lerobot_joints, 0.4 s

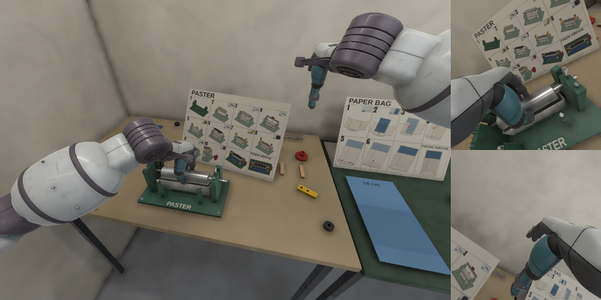R joints 117 66 -73 122 32 -83 73, 779 -346 1155, 46 -17 -87, 82 -30 49, 119, tips 21 -14 152, 30 130 154, 6 130 155. L joints 84 42 -59 117 42 -80 45, 711 75 880, 1 0 -100, -95 32 -1, 38, tips 22 -29 153, 30 -87 155, 6 -87 155. Torso joints 397. Base. Head -7 39. Camera 235 -10 1359, 77 -9 -63, -11 -99 0
{"right_j1.pos": 116.8, "right_j2.pos": 65.8, "right_j3.pos": -73.3, "right_j4.pos": 121.9, "right_j5.pos": 31.9, "right_j6.pos": -83.1, "right_j7.pos": 73.2, "right_grip.pos": 100, "right_thumb_x.pos": 21.3, "right_thumb_y.pos": -13.6, "right_thumb_z.pos": 151.9, "right_index_x.pos": 29.9, "right_index_y.pos": 129.6, "right_index_z.pos": 153.6, "right_middle_x.pos": 5.8, "right_middle_y.pos": 130.3, "right_middle_z.pos": 154.5, "left_j1.pos": 84.2, "left_j2.pos": 41.6, "left_j3.pos": -58.5, "left_j4.pos": 117.3, "left_j5.pos": 42.0, "left_j6.pos": -79.8, "left_j7.pos": 45.2, "left_grip.pos": 32, "left_thumb_x.pos": 22.4, "left_thumb_y.pos": -28.6, "left_thumb_z.pos": 153.4, "left_index_x.pos": 30.3, "left_index_y.pos": -86.8, "left_index_z.pos": 154.7, "left_middle_x.pos": 6.0, "left_middle_y.pos": -87.1, "left_middle_z.pos": 154.8, "t1.pos": 396.8, "forward.pos": 0.0, "left.pos": 0.0, "turn_left.pos": 0.0, "pan.pos": -6.5, "tilt.pos": 38.8}

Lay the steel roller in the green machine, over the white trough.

{"right_j1.pos": 116.8, "right_j2.pos": 65.8, "right_j3.pos": -73.3, "right_j4.pos": 121.9, "right_j5.pos": 31.9, "right_j6.pos": -83.1, "right_j7.pos": 73.2, "right_grip.pos": 100, "right_thumb_x.pos": 21.2, "right_thumb_y.pos": -13.5, "right_thumb_z.pos": 151.9, "right_index_x.pos": 30.0, "right_index_y.pos": 129.5, "right_index_z.pos": 153.6, "right_middle_x.pos": 5.7, "right_middle_y.pos": 130.2, "right_middle_z.pos": 154.5, "left_j1.pos": 84.3, "left_j2.pos": 41.5, "left_j3.pos": -58.6, "left_j4.pos": 117.2, "left_j5.pos": 42.0, "left_j6.pos": -79.9, "left_j7.pos": 45.2, "left_grip.pos": 34, "left_thumb_x.pos": 22.5, "left_thumb_y.pos": -27.3, "left_thumb_z.pos": 152.6, "left_index_x.pos": 30.3, "left_index_y.pos": -88.7, "left_index_z.pos": 154.9, "left_middle_x.pos": 6.0, "left_middle_y.pos": -88.8, "left_middle_z.pos": 155.0, "t1.pos": 396.8, "forward.pos": 0.0, "left.pos": -0.1, "turn_left.pos": 0.0, "pan.pos": -6.5, "tilt.pos": 38.8}
